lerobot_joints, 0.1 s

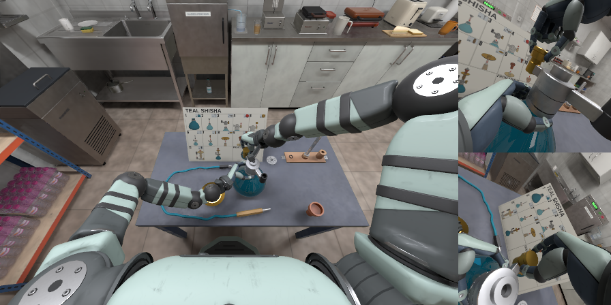R joints 131 17 30 114 13 10 -36, 503 -73 935, 0 0 -100, 83 56 0, 15, tips 14 21 104, 14 58 106, 5 38 53, -8 35 47. L joints 60 23 57 97 -46 24 -39, 453 -97 847, 8 -97 -22, -100 -9 0, 50, tips 13 -11 105, 18 -71 106, 4 -76 105, -10 -86 102. Torso joints 737. Base. Head 0 55. Camera 128 0 1459, 57 0 -82, 0 -100 0
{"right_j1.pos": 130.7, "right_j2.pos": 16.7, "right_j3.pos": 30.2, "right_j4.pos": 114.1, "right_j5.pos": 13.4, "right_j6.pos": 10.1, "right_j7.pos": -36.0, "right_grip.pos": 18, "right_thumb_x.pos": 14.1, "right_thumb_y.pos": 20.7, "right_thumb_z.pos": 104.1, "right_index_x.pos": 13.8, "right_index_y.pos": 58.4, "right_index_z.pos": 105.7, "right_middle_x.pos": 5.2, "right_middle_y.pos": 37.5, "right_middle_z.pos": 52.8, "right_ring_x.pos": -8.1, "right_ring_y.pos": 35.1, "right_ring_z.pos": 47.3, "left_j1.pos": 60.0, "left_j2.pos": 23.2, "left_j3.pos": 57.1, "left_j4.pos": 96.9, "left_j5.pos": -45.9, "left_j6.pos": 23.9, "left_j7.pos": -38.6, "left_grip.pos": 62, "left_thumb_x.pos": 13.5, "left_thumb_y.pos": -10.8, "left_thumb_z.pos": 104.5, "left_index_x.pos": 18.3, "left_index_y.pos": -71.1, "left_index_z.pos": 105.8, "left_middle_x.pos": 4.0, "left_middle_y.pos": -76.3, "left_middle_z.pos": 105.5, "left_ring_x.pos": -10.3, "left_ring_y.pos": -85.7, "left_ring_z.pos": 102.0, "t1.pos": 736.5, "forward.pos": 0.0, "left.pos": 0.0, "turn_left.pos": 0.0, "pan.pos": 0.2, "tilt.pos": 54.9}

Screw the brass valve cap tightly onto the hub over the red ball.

{"right_j1.pos": 131.7, "right_j2.pos": 7.2, "right_j3.pos": 35.4, "right_j4.pos": 116.0, "right_j5.pos": 32.6, "right_j6.pos": 16.5, "right_j7.pos": -0.3, "right_grip.pos": 1, "right_thumb_x.pos": 15.4, "right_thumb_y.pos": 37.9, "right_thumb_z.pos": 99.1, "right_index_x.pos": 15.5, "right_index_y.pos": 39.1, "right_index_z.pos": 99.7, "right_middle_x.pos": 5.2, "right_middle_y.pos": 37.5, "right_middle_z.pos": 52.3, "right_ring_x.pos": -8.1, "right_ring_y.pos": 35.1, "right_ring_z.pos": 47.3, "left_j1.pos": 59.8, "left_j2.pos": 23.1, "left_j3.pos": 57.1, "left_j4.pos": 97.0, "left_j5.pos": -46.3, "left_j6.pos": 24.2, "left_j7.pos": -39.1, "left_grip.pos": 44, "left_thumb_x.pos": 10.5, "left_thumb_y.pos": -36.7, "left_thumb_z.pos": 98.5, "left_index_x.pos": 18.8, "left_index_y.pos": -54.5, "left_index_z.pos": 104.3, "left_middle_x.pos": 3.8, "left_middle_y.pos": -66.0, "left_middle_z.pos": 104.0, "left_ring_x.pos": -11.4, "left_ring_y.pos": -80.9, "left_ring_z.pos": 102.9, "t1.pos": 735.8, "forward.pos": 0.0, "left.pos": 0.1, "turn_left.pos": 0.0, "pan.pos": 0.2, "tilt.pos": 54.9}
